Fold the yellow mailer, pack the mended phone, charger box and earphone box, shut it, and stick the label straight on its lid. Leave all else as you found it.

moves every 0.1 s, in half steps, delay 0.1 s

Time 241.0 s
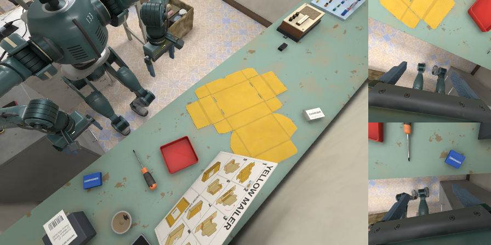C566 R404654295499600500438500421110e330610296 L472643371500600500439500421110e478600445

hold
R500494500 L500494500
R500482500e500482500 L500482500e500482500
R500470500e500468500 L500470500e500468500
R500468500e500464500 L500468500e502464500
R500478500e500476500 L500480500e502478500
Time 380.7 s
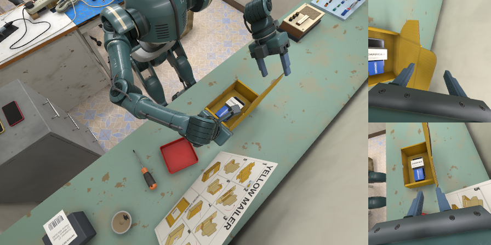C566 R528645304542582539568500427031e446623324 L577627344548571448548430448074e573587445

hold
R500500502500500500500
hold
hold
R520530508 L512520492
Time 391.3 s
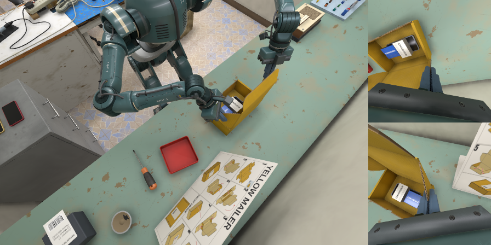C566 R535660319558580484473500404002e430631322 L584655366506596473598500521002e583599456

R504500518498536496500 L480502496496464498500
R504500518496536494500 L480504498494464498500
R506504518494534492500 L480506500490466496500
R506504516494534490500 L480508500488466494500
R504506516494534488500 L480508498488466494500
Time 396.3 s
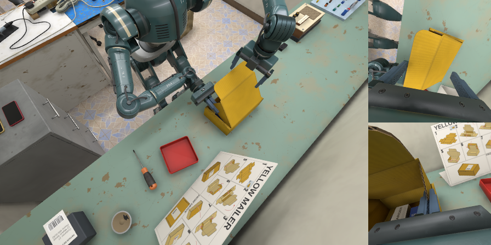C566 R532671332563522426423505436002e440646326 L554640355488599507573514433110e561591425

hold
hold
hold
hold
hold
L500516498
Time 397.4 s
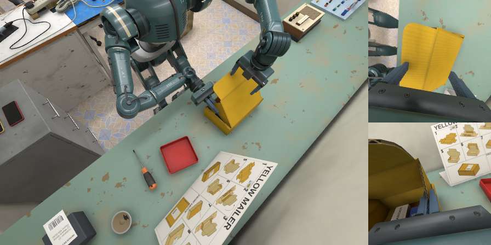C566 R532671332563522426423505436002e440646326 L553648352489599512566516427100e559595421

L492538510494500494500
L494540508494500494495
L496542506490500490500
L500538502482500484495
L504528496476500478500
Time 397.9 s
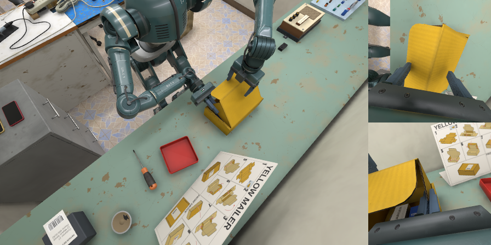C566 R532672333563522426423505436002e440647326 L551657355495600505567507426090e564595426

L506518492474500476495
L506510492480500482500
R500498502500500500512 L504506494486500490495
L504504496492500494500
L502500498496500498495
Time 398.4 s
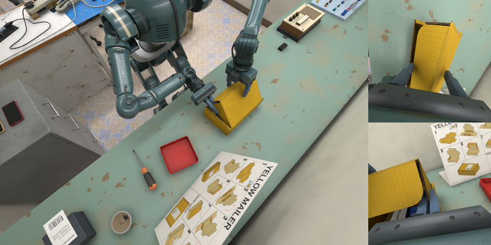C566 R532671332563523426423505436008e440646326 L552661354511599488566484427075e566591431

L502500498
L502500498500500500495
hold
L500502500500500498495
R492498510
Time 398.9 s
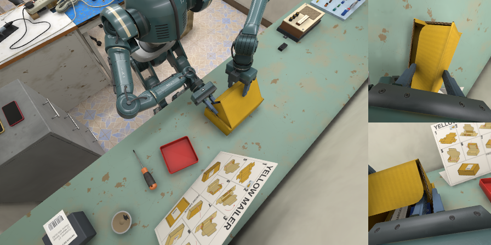C566 R532671333563523426423505436014e440646326 L553661353512598487566482427066e566590431

R480492524 L500502500500500500495
R466488540
R460484548502502498500e504504502 L500502500500500500495
R464492536510504500500
R474502516520504500500 L498502500500500500497
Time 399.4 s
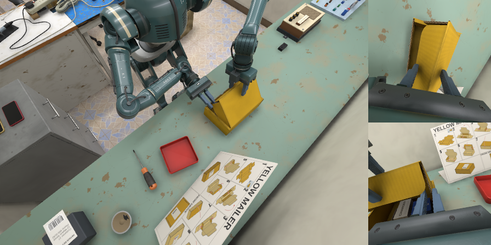C566 R526669340563523426423506437014e440647327 L553661353513598486566481427054e566590431

R482508498528506500500
R486512490534508500500
R488514488536510502500
R488514488534510500500 L500502500
R488514488534508500500e474494496
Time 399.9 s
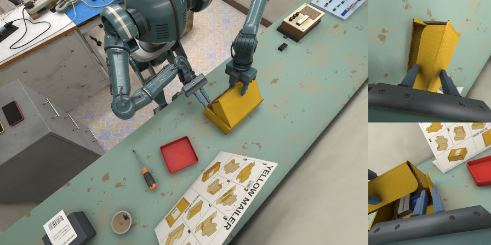C566 R521671341558543431419521445014e435648326 L553661353513598486566481427053e566590431

R488514488534508500500
R496516488526506500500
R502522488516504500500
R506526486508502500500
R510526486
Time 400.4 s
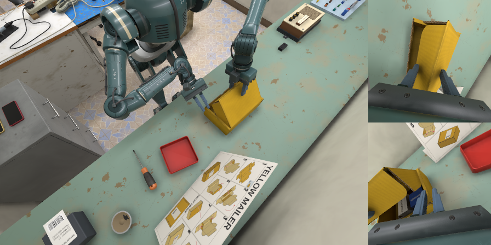C566 R519676338554559440416533457014e429648326 L553661353513598486566481427053e566590431

R508518490
hold
hold
L498506502498500498500e498492504
L496510504492500494500e498486508
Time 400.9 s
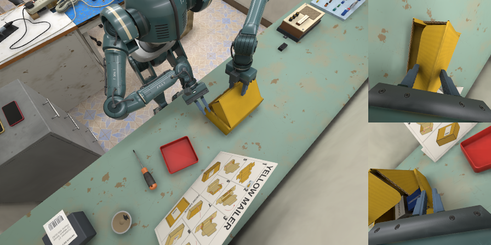C566 R520678335554559440416534458014e429650326 L553661353513598486566481427053e566590431

L492520508484500486500e496480512
L490530512476500480500
L490536512472500476500
L490538512474500476513
L492536510478500480500
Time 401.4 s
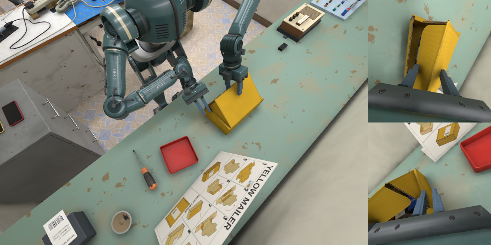C566 R520678335554559440416534458014e429650326 L551667356527591470561459432052e564584434

L492532510482500486500e494504488
L494522508498500500500e514520498
L492512510514500514500e522522506
L492502510524502520500
R498504500500498504500 L492502512530502524506
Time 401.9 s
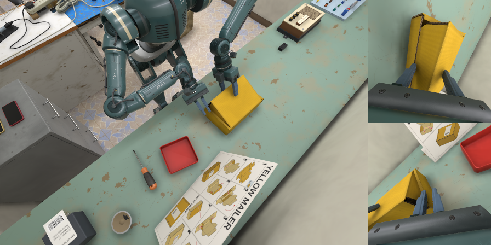C566 R520678335554559440416534458014e429650326 L548673358533587463558450436066e564585433

R486490496494490512500 L492504510530502526500
R476474492486482518500 L494506506530500526500
R472466490480478522500 L496510504530500526500
R474470488480478524500e474458490 L498514502530500526500
R478476488480478524500e472460490 L500518500524500522500
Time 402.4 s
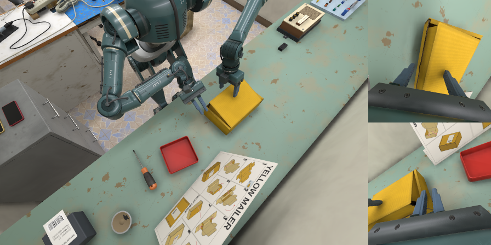C566 R516674334554560441418521447014e424645324 L546674361512598487565482426072e568592432

R482480488480478522500 L500522500516500516500
R482484490480476522500 L500524500
R484486490480478522500 L500526500
R488488492484482518500 L500518498502500502500
R492492494488488512500
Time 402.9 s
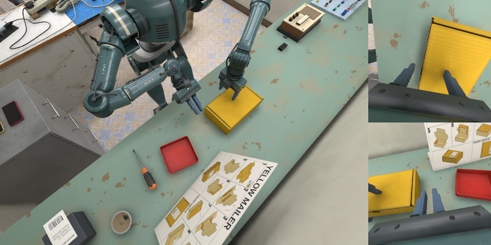C566 R510669331554560441430493429014e418636323 L546679361501600499566499425072e569599428

R494496496494494506500
hold
hold
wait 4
R502502498
hold
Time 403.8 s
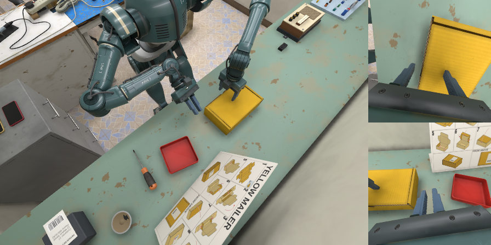C566 R509668330554560441435485426014e416635323 L546680361501600500566499425072e569600428

hold
hold
R496496498494490510522 L500482498
R492490496486480520500 L504460502500500500495
R490488496484476524500 L526446512496500498500
R490488496484476524500 L550448526492500494495
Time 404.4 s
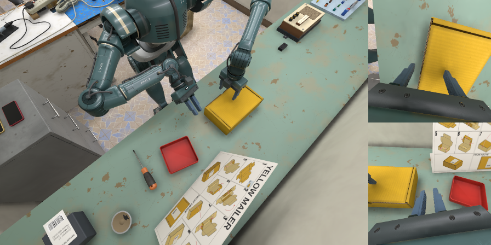C566 R509667330554561442442477422023e415633323 L546676361501600500566499425070e569598429

R490488496484476524500 L572452536490500490495
R488488494484476522500e484474502 L584454542488500490495e530468578
R488490494484476522500 L588454544488500490495
R490488496484476522500 L588454544488500488495
R490490494484478524500 L588456546488500488495
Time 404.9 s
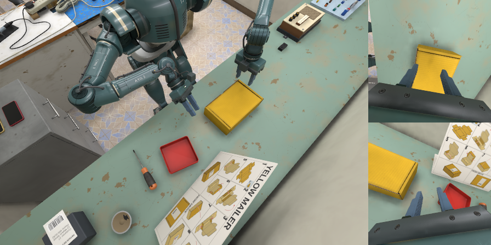C566 R506664328553564444468455417036e410627324 L565663370508599490566487426057e576590447

R490490494484478524500 L584456544488500488495
R490488494484476522500 L566466534490500490495
R490488494484476522500 L544476522494500494495
R490488494484476524500 L522488510498500498495
R490490494484476524500 L506496502500500500495
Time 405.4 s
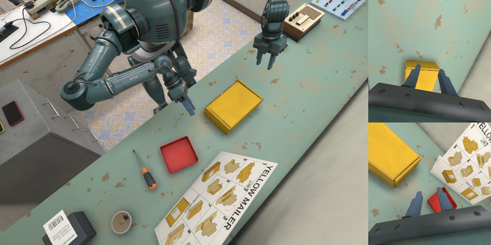C566 R503660327552566446497438421036e407623324 L584653381517597480564474428045e581590465

R488490494484478522500 L500500500500498500495
R488488494484478522500 L498500500500498500495
R490488496484476524500 L500500500500500500495
R490488494484476524500 L500502500500500500495
R488490494484476522500e490482506 L500502498500500500495
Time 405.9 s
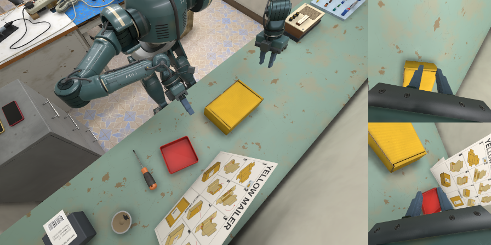C566 R500657325549569447528430434036e404619325 L585652381517597480564474428032e581590466

R490490494486478520500 L500500500500500500495
R494494496490486514500 L500500500500500500495
L500500500500500500495
R500500500 L500500500500500500495
L500500500500500500495
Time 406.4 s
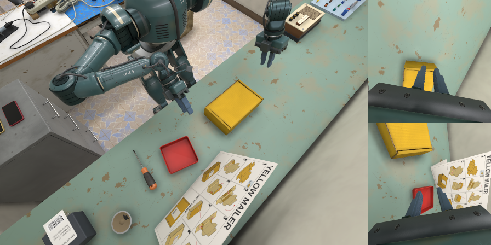C566 R498655324547571447547429447036e402617326 L585652381517597480564474428020e581590466

L500500500500500500495
L500500500500500500495
L500500500500500500497 B500498500
L500500500500500500497 B500492500
B500484500
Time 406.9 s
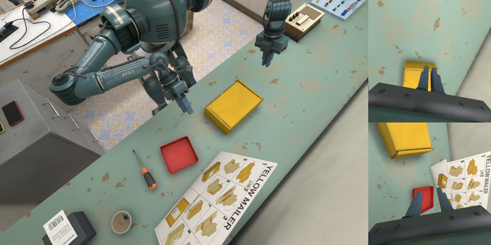C566 R498655324547571447547429447036e402617326 L585652381517597480564474428007e581590466

L498500498500500498497 B500477500
B500472500
B500469500
B500470500
B500473500
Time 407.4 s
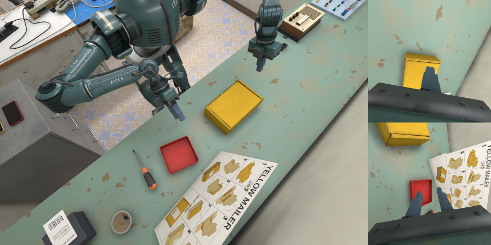C566 R489655316547571447547429447036e393617318 L575653373518596480564473428000e572590458

B500479500
B500486500
hold
hold
hold
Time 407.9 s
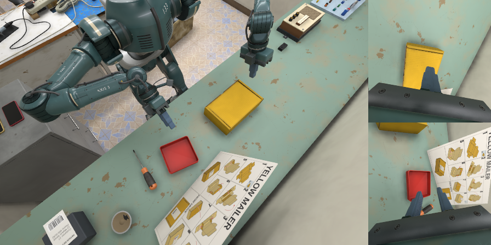C566 R481656309547571447547429447036e385617311 L568652366518596480564473428000e564590451

R462502482496500498500 B500499500
R422504460494500494500
R402504452494500492500
R404504456492500494500
R408504456492500496500
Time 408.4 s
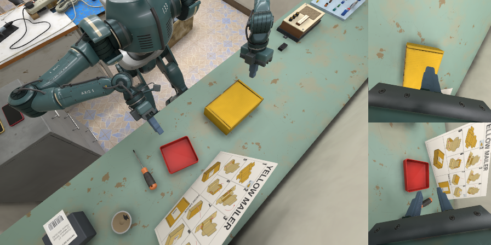C566 R468656303549567445545426449036e367621320 L568652366518596480564473428000e564590451

R406504454492500494500
R406504454492500494500
R406504456492500494500e430522604
R406504456494500494500e444524600
R406504456494498494500e456516594
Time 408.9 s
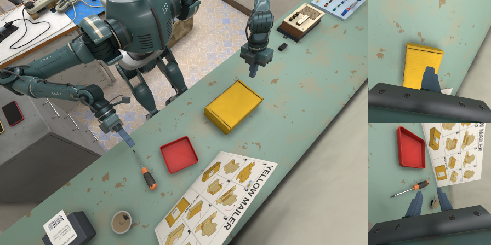C566 R443657291553560440540420455036e342628346 L568653366518596480564473428000e564590451

R406504456492498494500e468506584
R408504456492500494500e476502572
R408504456492500494500e484496558
R408506456492500496500e490496544
R406504456494500496500e494508534
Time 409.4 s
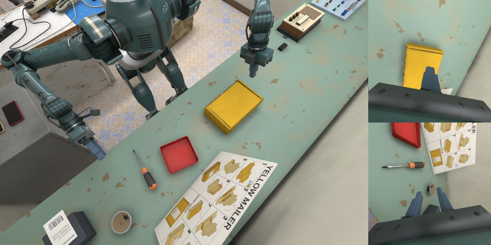C566 R418658279557552437535415461036e334629367 L568653366518596480564473428000e564590451

R406502456494498494500e498530526
R408504458492498494500e502548520
R408504456492500494500
R408504456492500494500
R410506456492500494500
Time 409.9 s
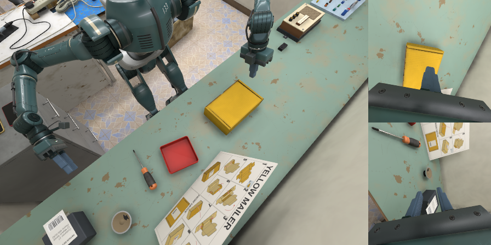C566 R393659267560545434530411466036e334638373 L568652366518596480564473428000e564590451

R420516452492500494500
R432526444492498494500
R446538432494498494500
R456550426494500494500
R462556424492502494500
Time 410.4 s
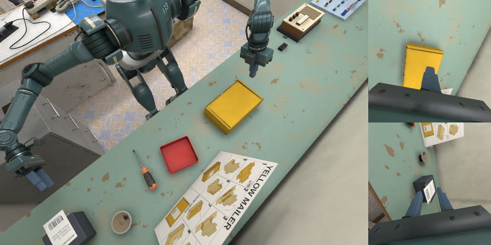C566 R373665252564536432524407473036e338649364 L568652366518596480564473428000e564590451

R466554428494502496500
R478534454496502498500
hold
hold
hold
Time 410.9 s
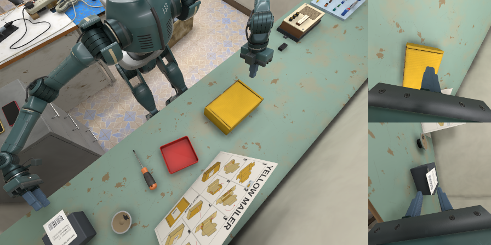C566 R367675238565530430521405478036e346653350 L568653366518596480564473428000e564590451

R498502500
hold
R504502492
R516508480e514508480
R526510472e520510472
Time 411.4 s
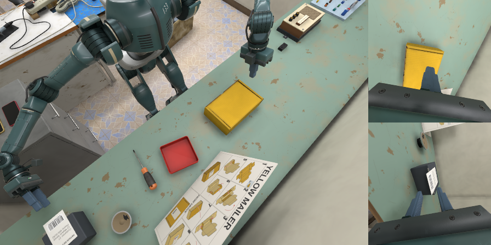C566 R367675237564531430521405477036e346652349 L568652366518596480564473428000e564590451

R526510470e520504470
R522506474e516498474
R520504478e514498478
R518502480e516504480
R516504482e522518482
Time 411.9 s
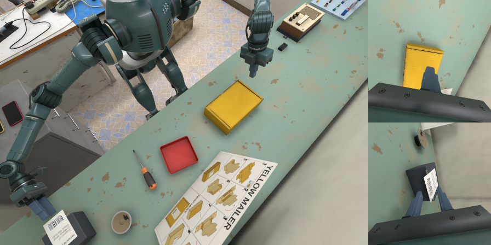C566 R374677230565531430521405477036e351653342 L568652366518596480564473428000e564590451

R512506488e518518486
R506504494e510508492
Re502500496
R500500500
R500500500500500500495
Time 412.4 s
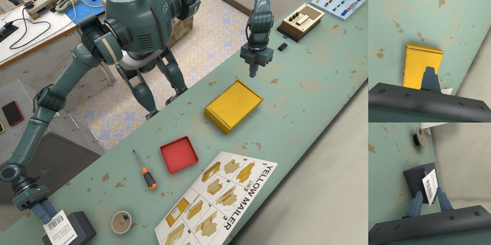C566 R376678228565531430521405477036e355656340 L568652366518596480564473428000e564589451

hold
R500500500500500500495
hold
R500500500500500500495
hold
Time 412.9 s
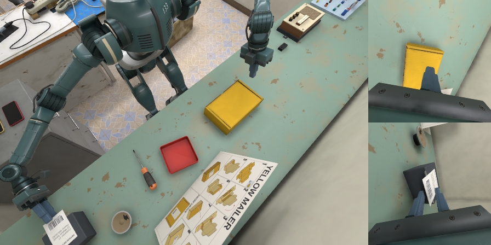C566 R376678228565531430521405477023e354656340 L568653366518596480564473428000e564590451

R500500500500500500495
hold
R500500500500500500495
hold
R500500500500500500496
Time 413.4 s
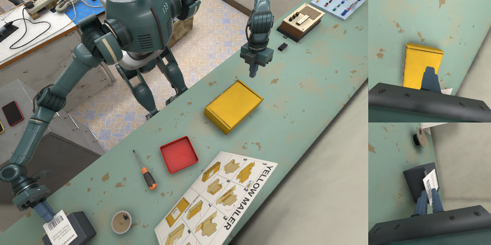C566 R376678228565531430521405477012e354656340 L568653366518596480564473428000e564590451

hold
R500500500500500500497
hold
hold
hold
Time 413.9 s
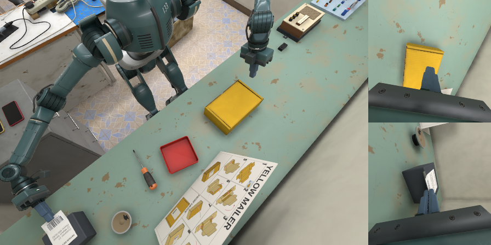C566 R376677227565530430521405478001e355656340 L568652366518596480564473428000e564590451

hold
hold
R496494504
R492482508
R488464512
R486450516
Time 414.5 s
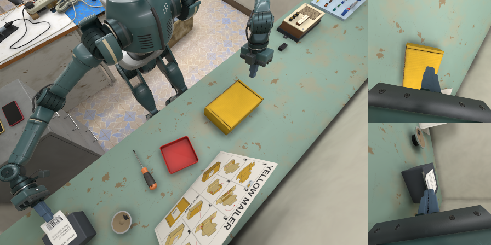C566 R375676228564531430521405478000e353655340 L568653366518596480564473428000e564590451

R486442518
R486436520
R494438524
R510448530502500502500
R542468538504500504500
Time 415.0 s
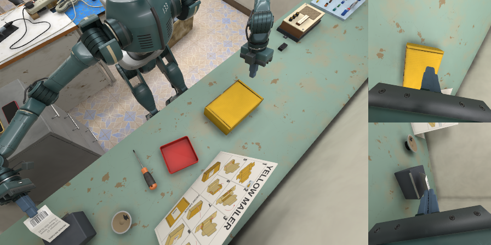C566 R372660233564531430521405477000e348651346 L568652366518596480564473428000e564590451

R572484544504500504500
R590494550504500504500
R596496552506500504500
R598496552506498504500
R598496552506498504500e488484514
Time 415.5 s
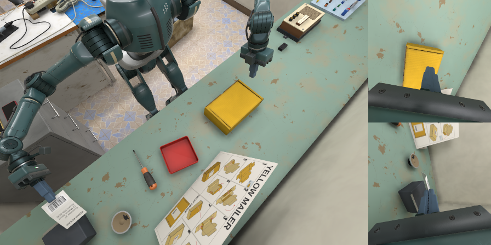C566 R390656245563537431525407473000e342650356 L568652366518596480564473428000e564590451

R598498552506500504500e490482508
R598498552506500504500e494476496
R600496552506500504500e498474486
R598496552506500504500e504476476
R598498552506500504500e508480468
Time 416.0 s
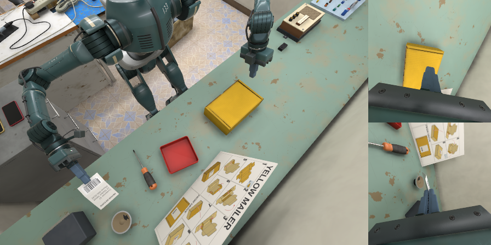C566 R417655260561543433529410468000e340644356 L568652366518596480564473428000e564590451

R598498552506500504500e514480458
R598496552506500504500e520474448
R596496552506500504500e530466438
R596498552506500504500
R598496552506500504500
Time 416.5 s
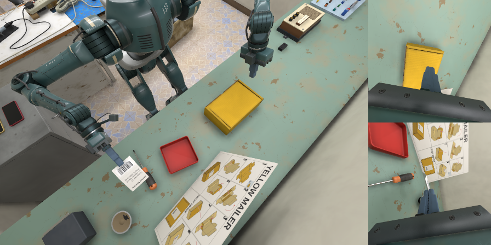C566 R443654274559549436533413464000e344637344 L568652366518596480564473428000e564590451

R600498554506500504500
R598498554506500504500
R598498554506500504500
R598498556
R596500560
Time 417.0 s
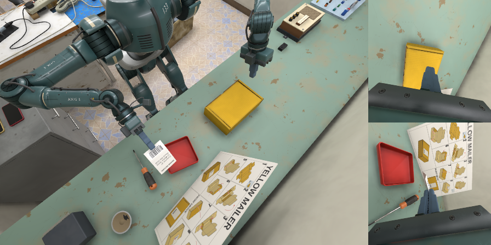C566 R469653289556555438537416460000e363618323 L568652366518596480564473428000e564590451

R592504562500500498500
R590506566496500496500
R588508568494500494500e630472470
R588510570494500492500e636478482
R586512570492500490500e638492492
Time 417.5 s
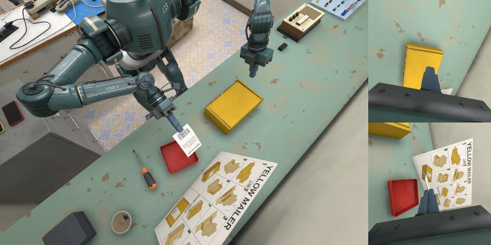C566 R493654305557552436535415462000e396606310 L568652366518596480564473428000e564590451

R586514572492500492500e638502502
R586512572492500492500e638508516
R584512572490500492500e634516528
R584512570490500492500e624520536
R584512570492498492500e614520546
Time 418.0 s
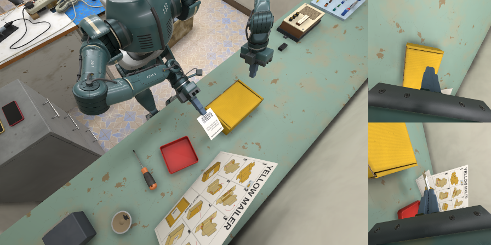C566 R516658324560542432528409469000e433607313 L568653366518596480564473428000e564590451

R584510572492498492500e606522554
R584510572492500492500e600524562
R584512572490500492500
R584512570490500492500
R578510566492500492500
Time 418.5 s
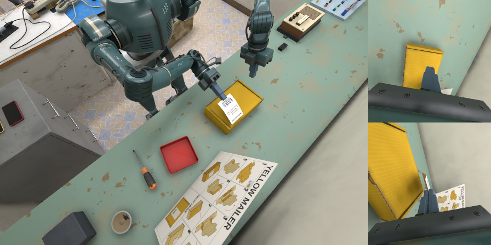C566 R539661343563532429521405477000e462613328 L568653366518596480564473428000e564590451

R548506542
R516502514498498498500
R500500498
hold
R498502500 L500504494502500502500
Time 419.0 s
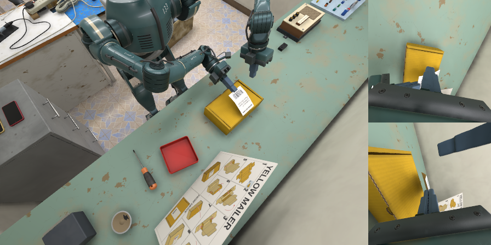C566 R550662352564526428518403481000e471618338 L568652366518596480564473428000e564590451

R488516506 L492526464508500508500
R480532514e506512506 L486550430516500514500
R482538514 L484562412522500518500
R486534512 L484558416520500518500
R490532510 L486546438514502514500
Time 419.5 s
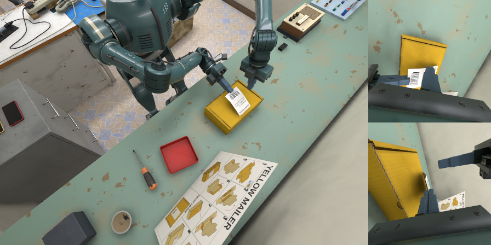C566 R547667354564526428518403481000e472620339 L566661353509599491566487426000e562595433

R492528510 L490530460510502510500
R494526508 L492530476
R494524506 L490536484
R496516504 L488544488
R498508502 L486546490
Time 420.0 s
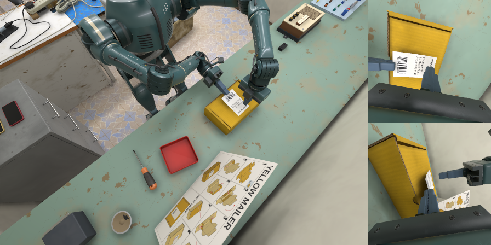C566 R544675357564526428518403481000e473626340 L563672343501600499566499425000e557604417

L492530494
L498510498
hold
hold
L500500500
